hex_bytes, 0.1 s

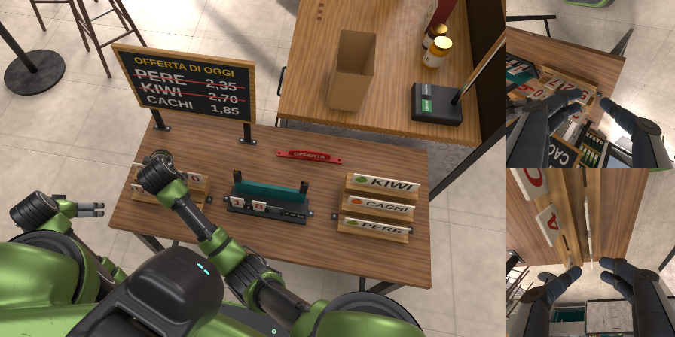R -325 976 475, -40 91 9, -19 2 -98, 25, tips 0 -22 145, 12 21 146, -12 21 146. L -491 984 379, 43 84 33, -90 40 17, 25, tips 0 22 145, 12 -21 146, -12 -21 146. Base. Camera 1991, -2 89 46, 100 2 0

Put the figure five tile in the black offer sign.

7778148B080D802801CC7800800800800800800800800800800800800800800800CBE800800800800800800800800800800800800
